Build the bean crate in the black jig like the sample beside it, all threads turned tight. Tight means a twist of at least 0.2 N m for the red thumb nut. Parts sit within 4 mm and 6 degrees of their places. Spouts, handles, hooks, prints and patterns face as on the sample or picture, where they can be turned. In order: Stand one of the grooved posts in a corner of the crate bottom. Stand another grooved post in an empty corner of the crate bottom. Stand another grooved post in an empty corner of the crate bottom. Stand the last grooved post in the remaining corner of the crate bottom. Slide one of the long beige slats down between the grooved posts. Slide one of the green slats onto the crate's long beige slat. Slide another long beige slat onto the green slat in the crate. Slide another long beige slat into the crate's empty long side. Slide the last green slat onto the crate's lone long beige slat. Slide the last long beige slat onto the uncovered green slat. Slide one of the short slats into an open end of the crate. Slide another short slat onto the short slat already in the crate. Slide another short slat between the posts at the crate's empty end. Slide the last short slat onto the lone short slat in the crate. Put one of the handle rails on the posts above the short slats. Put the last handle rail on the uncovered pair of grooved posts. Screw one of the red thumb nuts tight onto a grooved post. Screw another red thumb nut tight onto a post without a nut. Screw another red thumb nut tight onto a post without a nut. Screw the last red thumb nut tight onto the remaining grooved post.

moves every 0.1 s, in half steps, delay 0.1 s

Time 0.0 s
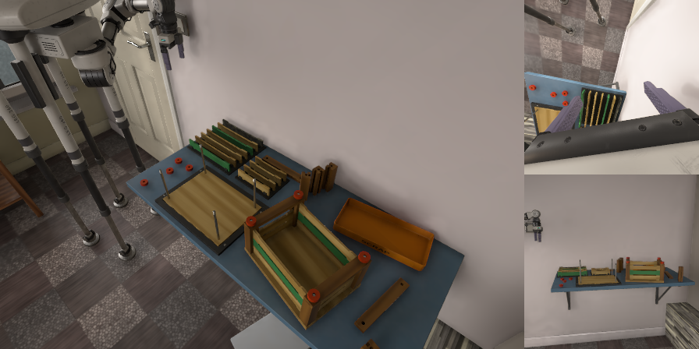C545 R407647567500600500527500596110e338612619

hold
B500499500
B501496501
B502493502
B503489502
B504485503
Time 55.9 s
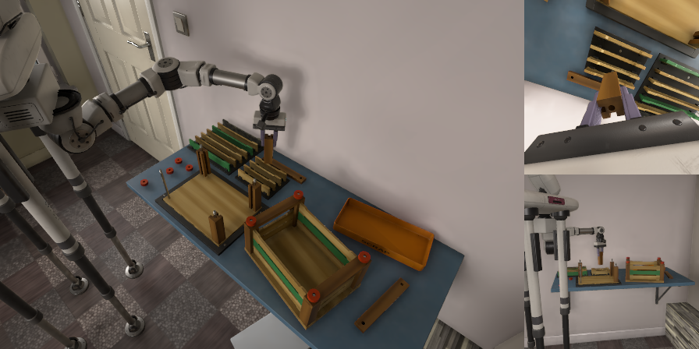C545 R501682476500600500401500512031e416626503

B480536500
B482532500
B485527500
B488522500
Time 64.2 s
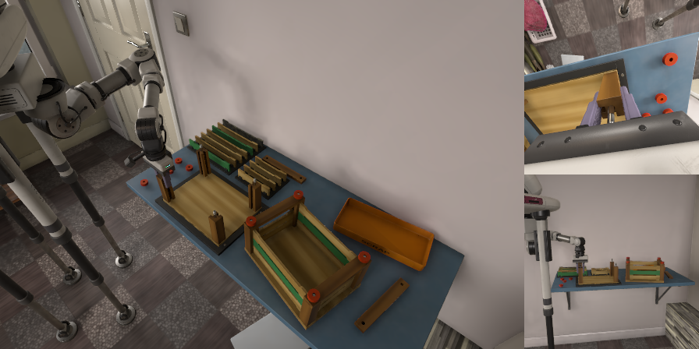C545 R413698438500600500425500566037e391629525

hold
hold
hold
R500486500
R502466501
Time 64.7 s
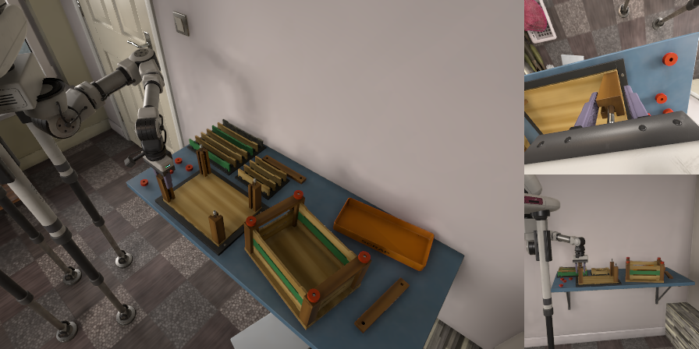C545 R413697438500600499425500566044e391628525

R502434501
R502410501500500500477
R507404511500496500500
R514412524500490500500
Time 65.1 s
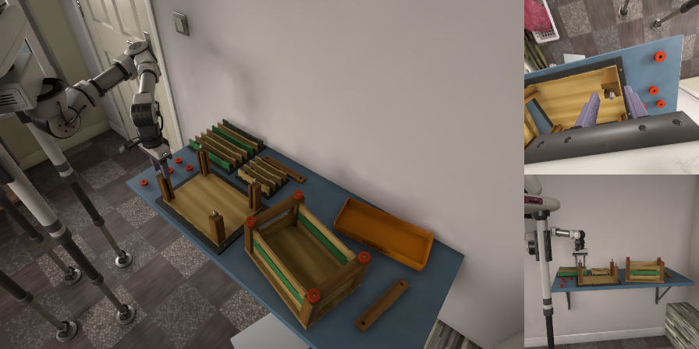C545 R414681439500600500424500565036e388620526

R529436553500472500500
R543462580502454501500
R552486594502442501500
R554502598500438500500
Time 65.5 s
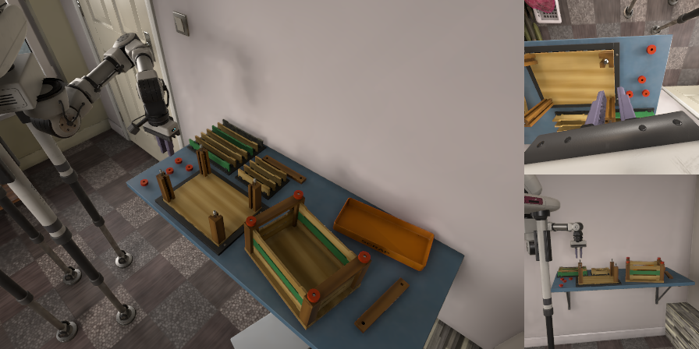C545 R422671454500600500409500541021e377617532

R555514600500436500500
R554520598500438500500
R552524597501438498500
R554528596501438498500
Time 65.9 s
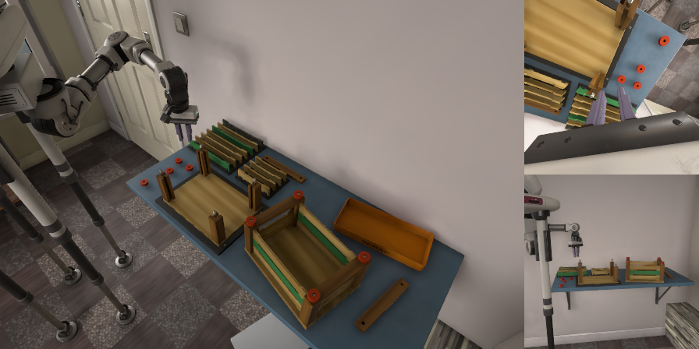C545 R433675475500600499400500496021e367618536

R552534594500438500500
R550542590502438501500
R547552585503438500500
R545562578501438498500
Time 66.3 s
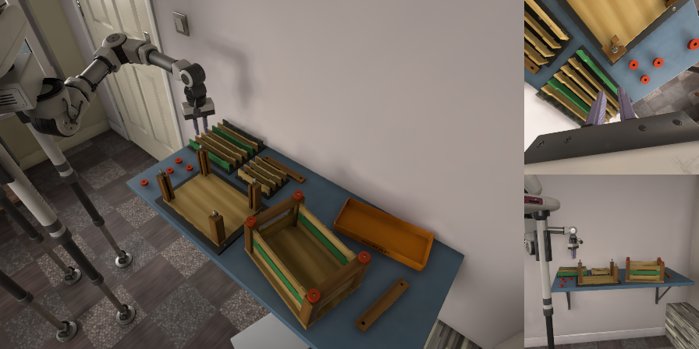C545 R443684494499600500412499452021e365621538

R538574564501444498500
R528582548501454498500
R515570525501470498500
R505550509500486500500
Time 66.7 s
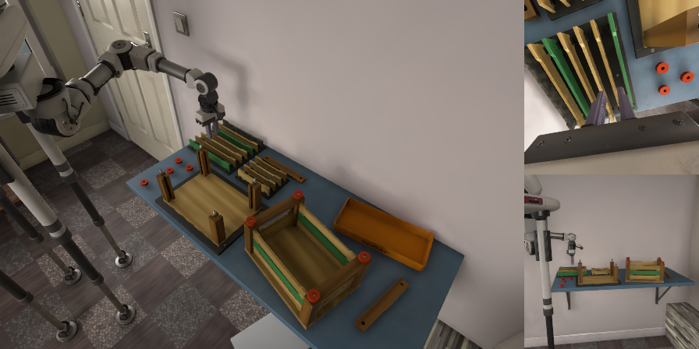C545 R449699504500600500433500426021e367628539

R502524501
hold
R500500500
hold
R498502499
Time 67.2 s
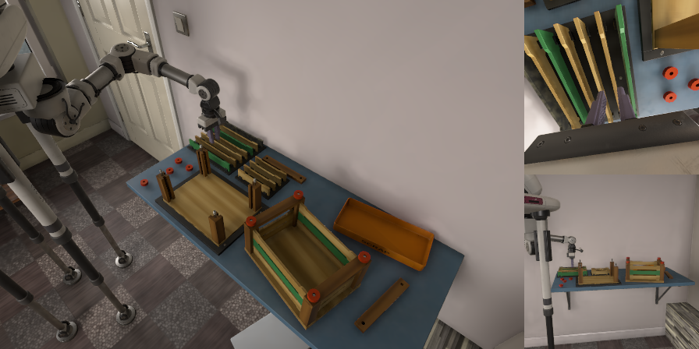C545 R449702505500600500434500425021e368630539

R495514496
R494530495
R494550495501500498500
R497562497
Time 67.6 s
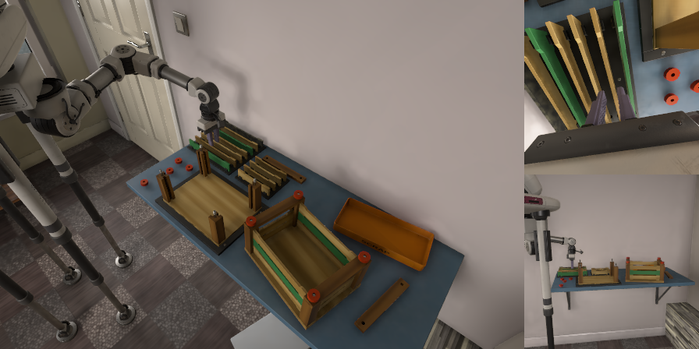C545 R448708504500600500434500425021e368632539

R498554499
R500536500
R500516500
R500506500
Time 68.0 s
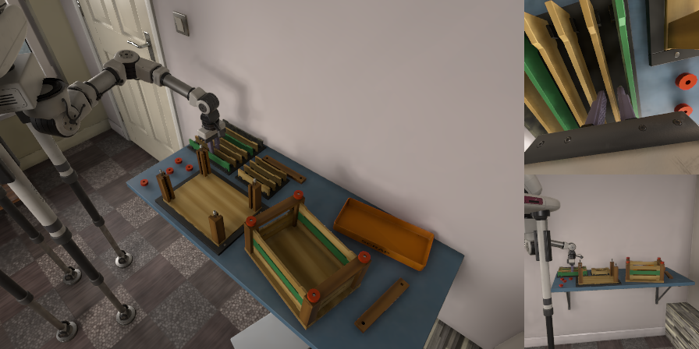C545 R448717504500600500434500425021e368636539

hold
R500500500498500499479
hold
R500500500500500500500
R500500500
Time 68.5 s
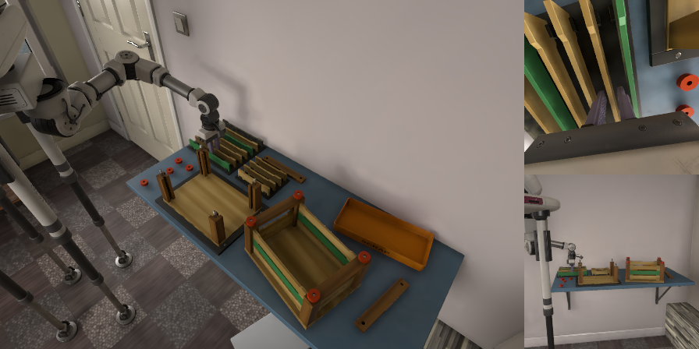C545 R448717504501600500434500425021e368637539

hold
hold
hold
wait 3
R500486500
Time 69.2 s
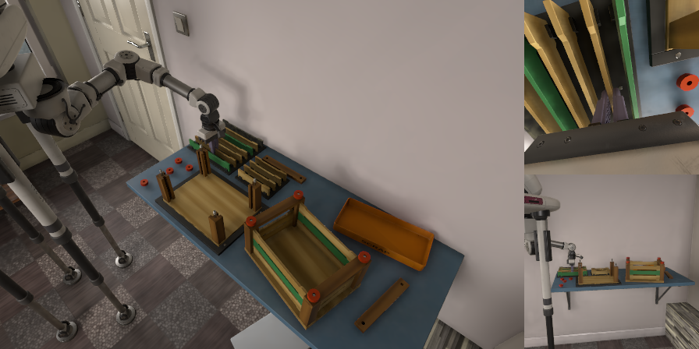C545 R448717504501600500434501425007e368637539

R500468500
R500440497
R499418494
R497402487e493454496
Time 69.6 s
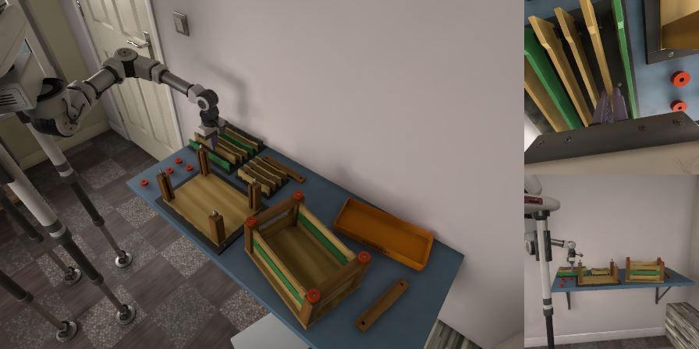C545 R448708503501600500434501425007e367630539

R498398477e498454493
R495402462e503454490
R493410448
R493420432
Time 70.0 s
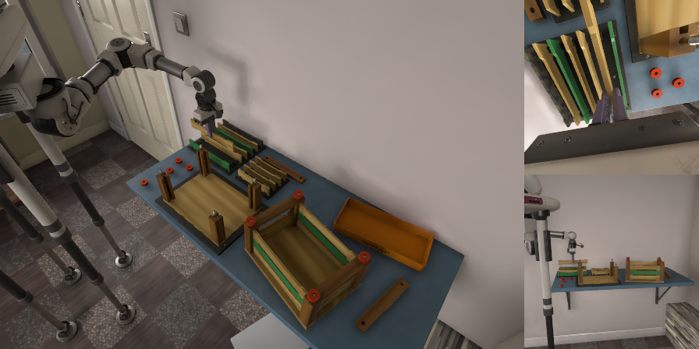C545 R447687498501600500434501425007e367621537

R491432420
R488448410
R487460402
R488472397
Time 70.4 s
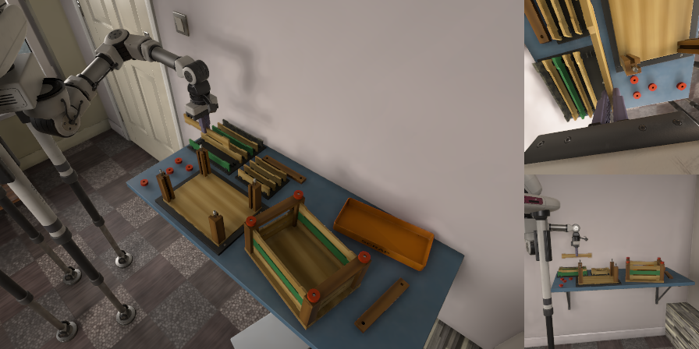C545 R445674480501600501434501425007e373613532

R487482396
R488492395e560516471
R487498393e566524466
R487502393
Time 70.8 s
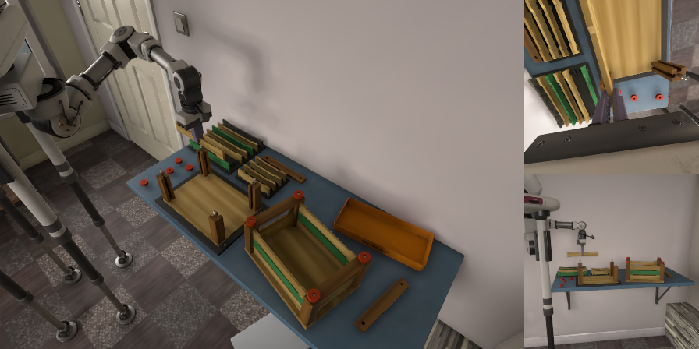C545 R443671458501600501434501425007e385613525

R487500393
R487502393
R487506396
R487510396
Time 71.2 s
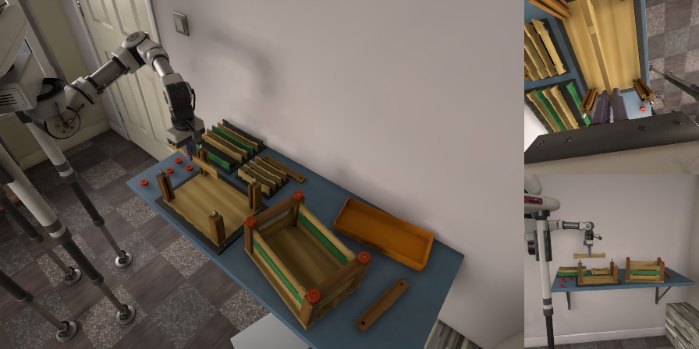C545 R440671436501600501434501425007e398611513

R489512400
R491518420
R493526445
R496532473
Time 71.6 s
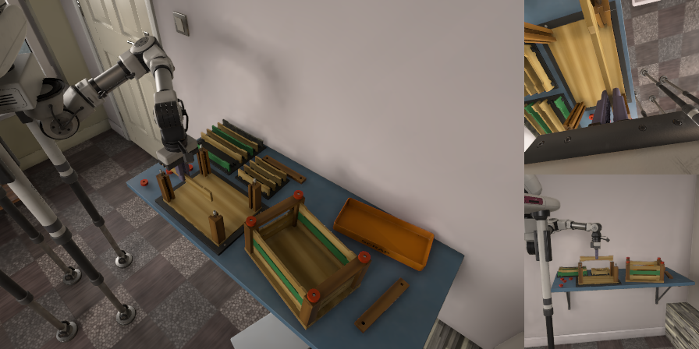C545 R438674417501600501434501425007e407611500

R499534492
R500530500
R500520500
R500510500
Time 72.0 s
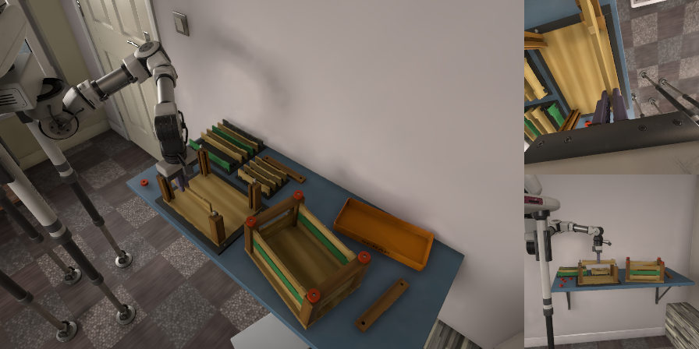C545 R438681415501600500434501425007e409613500

hold
hold
hold
R500502503
R502506504
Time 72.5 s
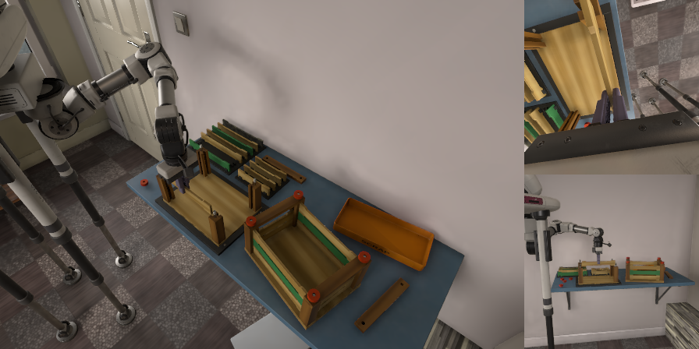C545 R438682415501600500434501425007e409613500

R501508506
R502510504
R502512504
R502512501
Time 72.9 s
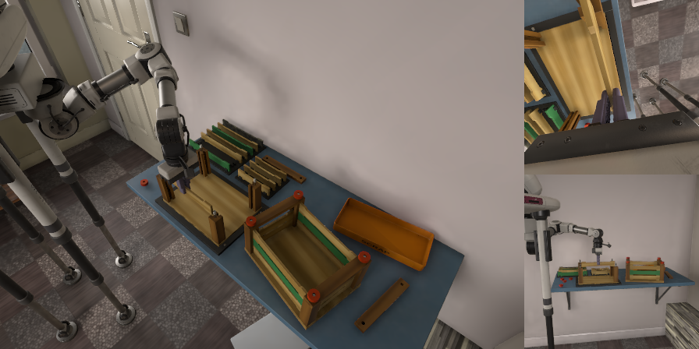C545 R438684416501600500434501425007e409614501

R500512500
R498508499
hold
hold
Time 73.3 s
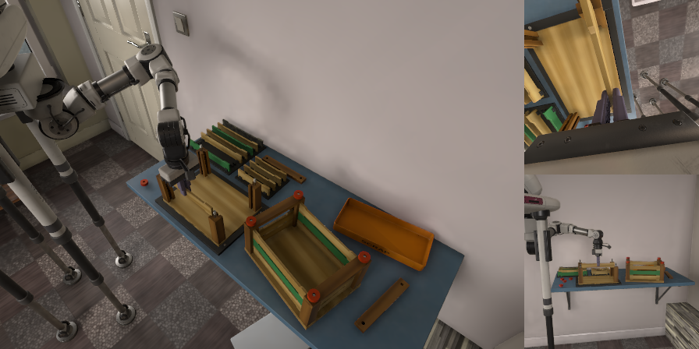C545 R438686416501600500434501425007e409615501

R502502501
R502512501
R500524500
R500540500
R500554500
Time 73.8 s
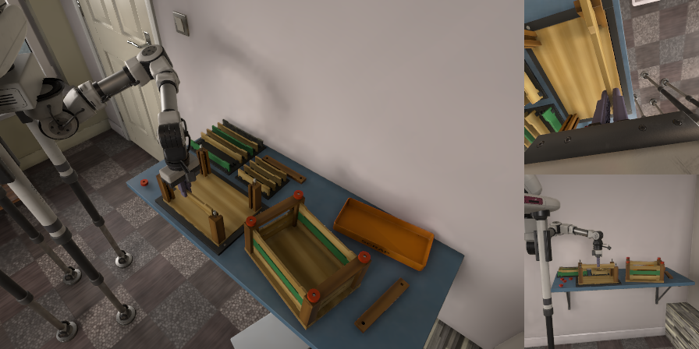C545 R438689416501600500434501425007e410617500

R500562500
R500564500
R500564500
R500562500
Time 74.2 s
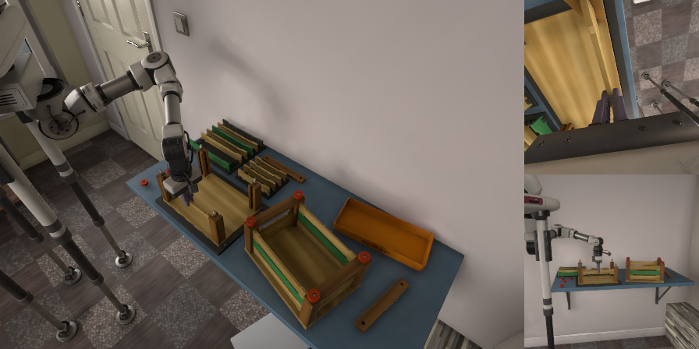C545 R438702416500600500434501425007e412624500

R500556500
R500546500
R500532500
R500520500
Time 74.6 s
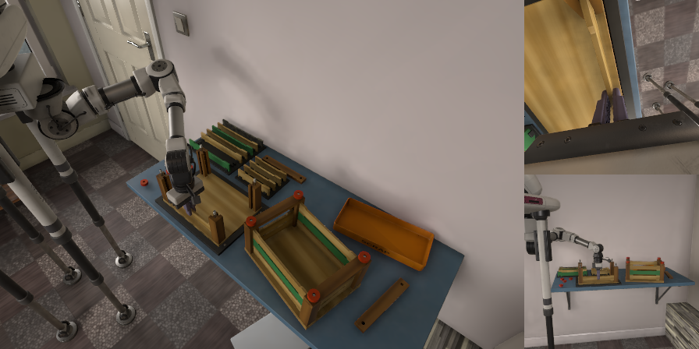C545 R438713416501600500434501425007e414629499

R500508500
hold
hold
R500500500
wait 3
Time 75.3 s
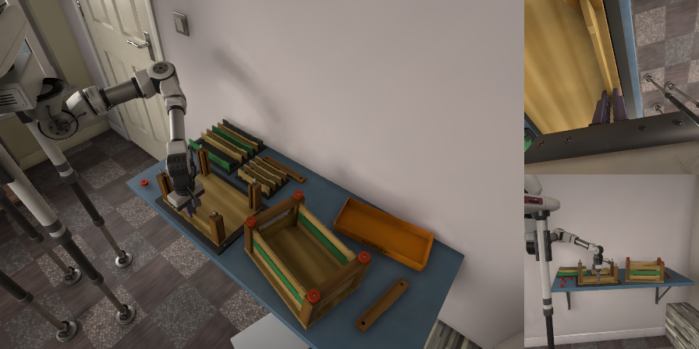C545 R438714416501600500434501425007e414629499

R500500500500500500513
hold
hold
hold
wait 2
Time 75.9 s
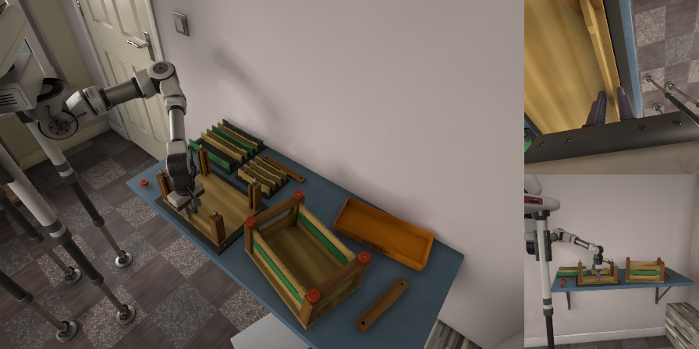C545 R438714416501600500434501425020e414629499

hold
hold
R500486500
R500466500
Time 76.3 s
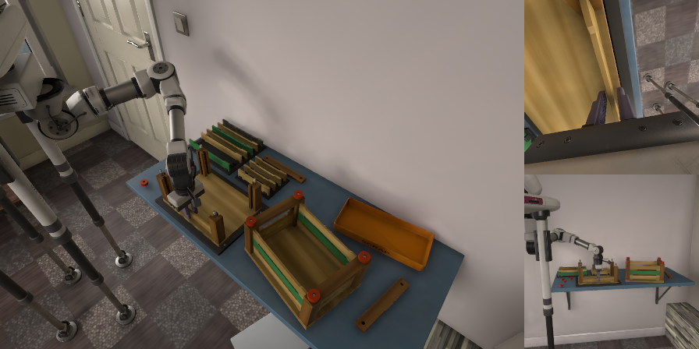C545 R438713416501600500434501425020e414629499

R501438506
R500416516
R502408535
R503414557
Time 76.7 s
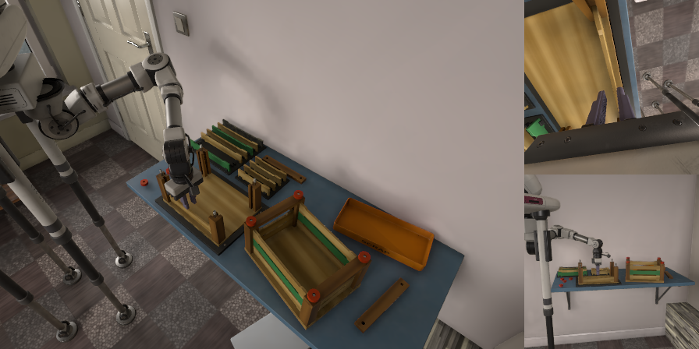C545 R438698420501600500434501425020e409620503

R505428576
R506438588
R507448596
R507456599
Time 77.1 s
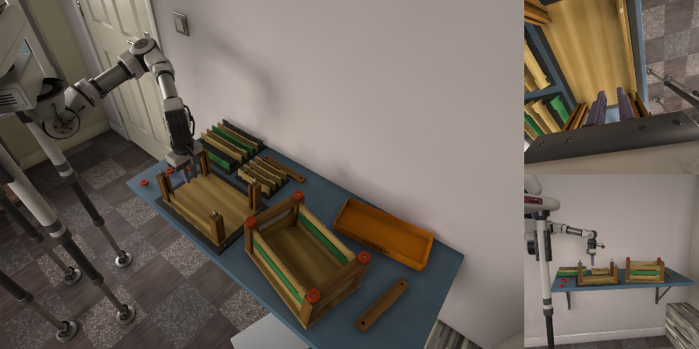C545 R439684437501600500434501425020e396614516

R507464602
R507470602
R507474604
R506478606
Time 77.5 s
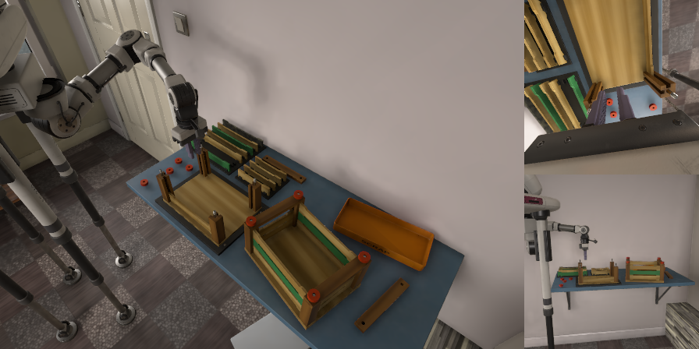C545 R440677459501600500434501425020e382613527

R508486607
R508496607
R506512606
R507530602
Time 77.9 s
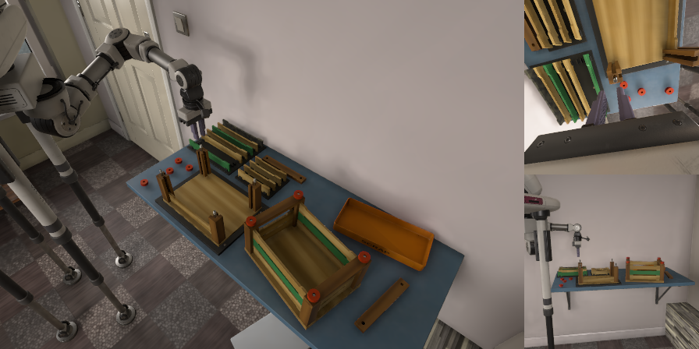C545 R442676481501600500434500425020e369615535

R506556588
R504576571
R502588548
R502590530
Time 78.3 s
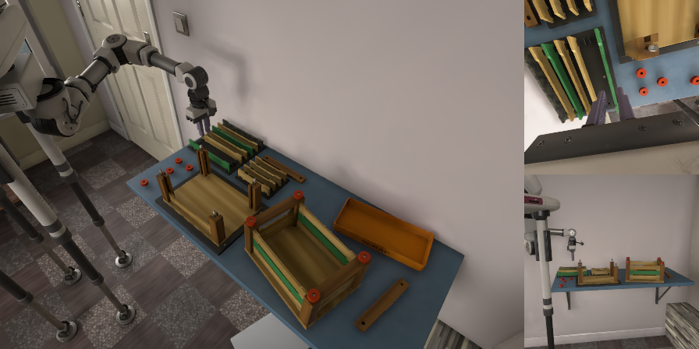C545 R442690497500600500434500425020e364623539

R503574513
R502550504
R500524500
hold
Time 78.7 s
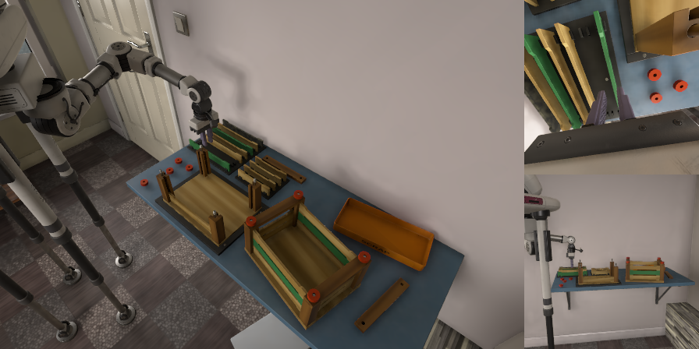C545 R443702498500600500434500425020e364629540

hold
hold
R500514497e502514501
R499532494
R499552494
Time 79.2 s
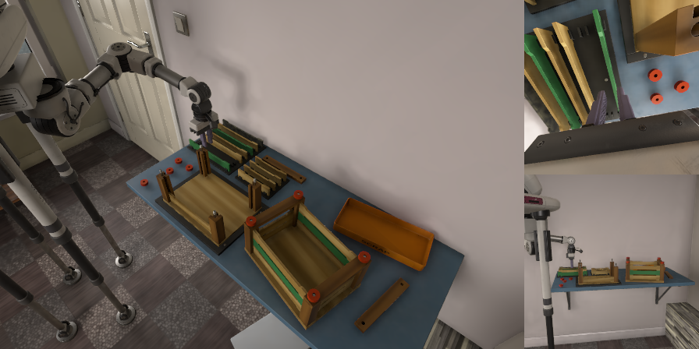C545 R443704498501600500434501425020e364631540

R500562497
R498554499
R500536500
R500518500
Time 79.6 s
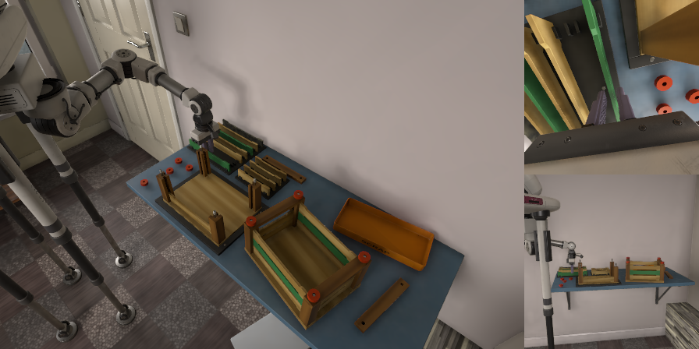C545 R443715497500600500434500425020e366637540

hold
hold
R500500500500500500480
hold
hold
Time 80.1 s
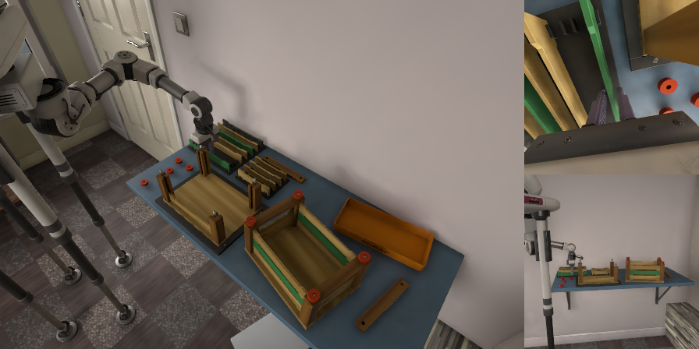C545 R443717497501600500434501425020e366637540

hold
hold
hold
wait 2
R500484500
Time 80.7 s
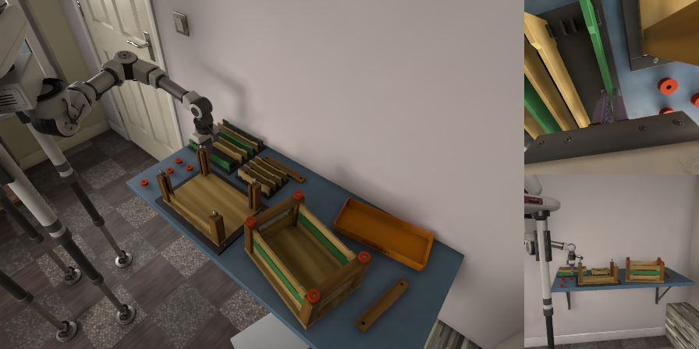C545 R443717497501600500434501425007e366637540

R500464500
R500432500
R500410497
R501394493
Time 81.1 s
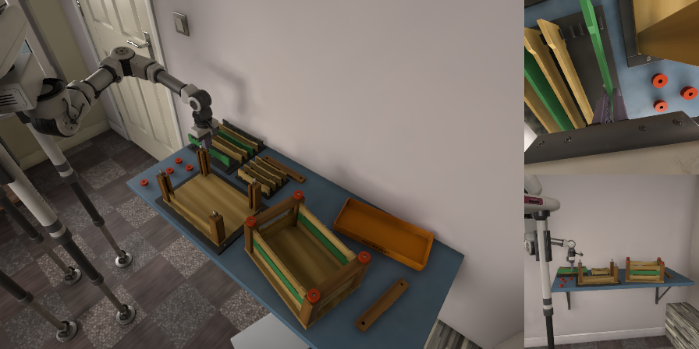C545 R443704497501600500434501425007e365630540

R499390489
R498388477499500502500
R497392466
R498406446
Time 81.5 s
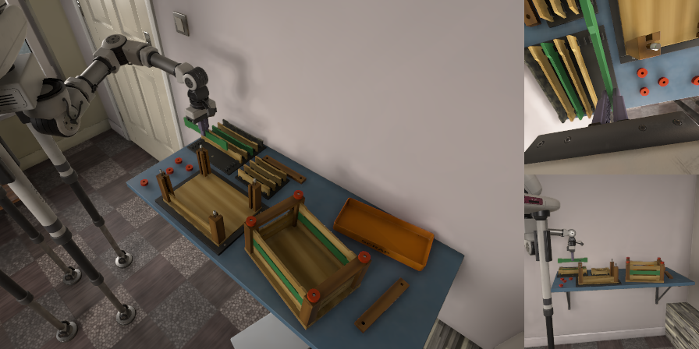C545 R442681493500600500434500425007e364619538

R496426427
R495458405
R493484391
R493498386
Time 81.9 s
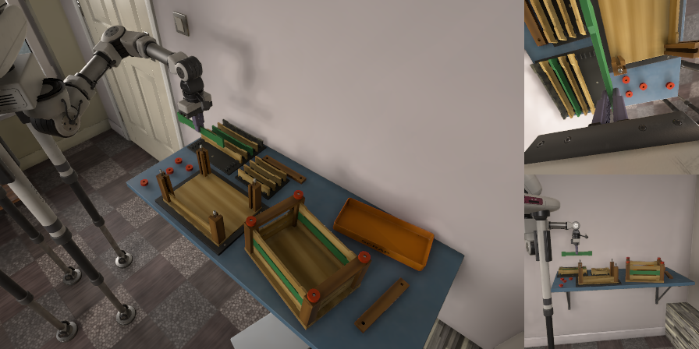C545 R441670474500600500434500425007e372611532

R493500386e565498465
R493502386e575524466
R493502386e577522457
R493500386e573504446
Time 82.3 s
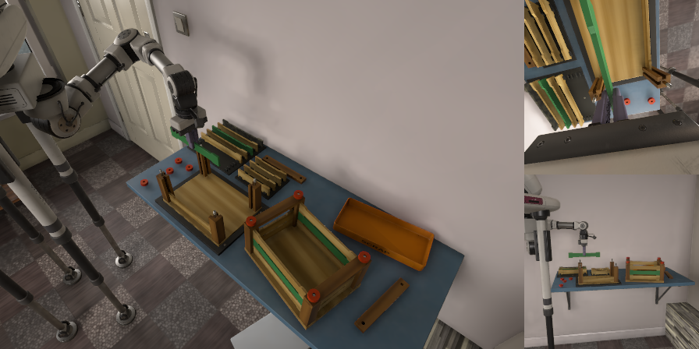C545 R440671450500600500434500425007e388613523

R493500386
R493502386
R493504388
R493514401
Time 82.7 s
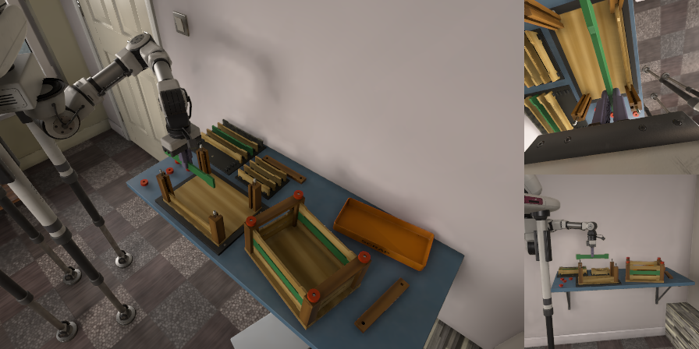C545 R439671426500600501434500425007e402611508

R493528420
R497540453
R501544483
R500536497
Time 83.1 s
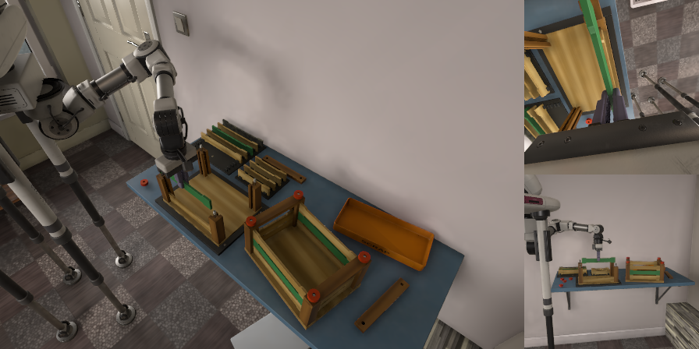C545 R438678415500600500434500425007e409613500

R499522502
R499510502
hold
hold
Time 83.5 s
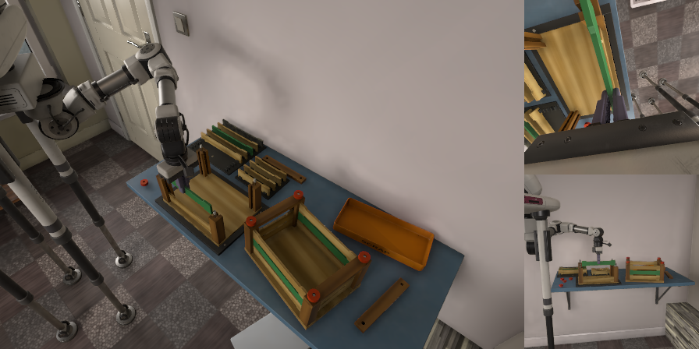C545 R438681415500600500434500425007e409614500

R500502500
R500504503
R502508504
R502510507
R501510506
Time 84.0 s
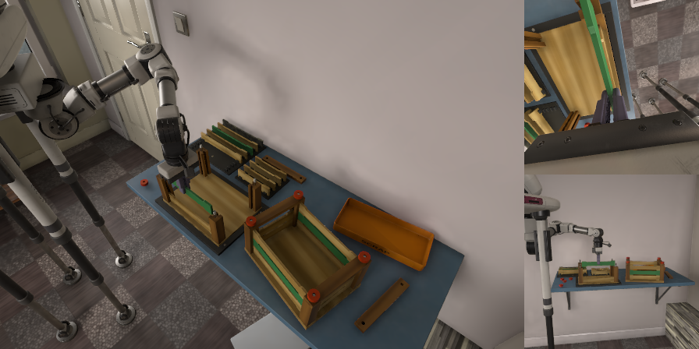C545 R438683416500600500434500425007e409615501

R500510503
R500512500
R500512500
R500508500
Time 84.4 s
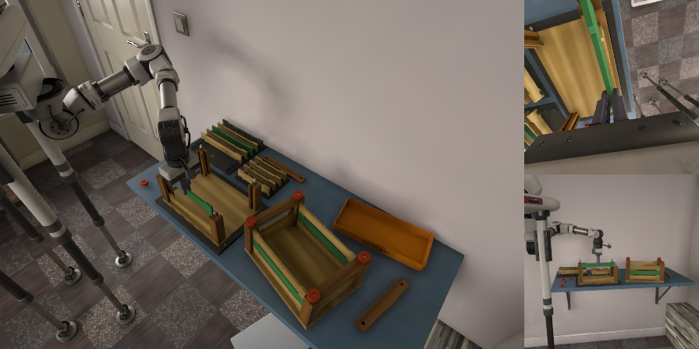C545 R438685416500600500434500425007e409616501

hold
hold
R500514500
R500530500
